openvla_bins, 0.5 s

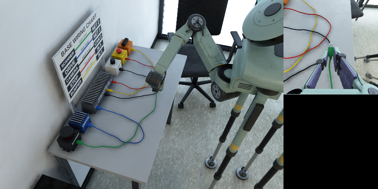R 97 -44 1424, 14 13 98, 97 17 -16, 16. Base. Camera 1093, 0 -67 -74

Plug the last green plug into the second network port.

80 147 107 141 83 76 0 128 128 128
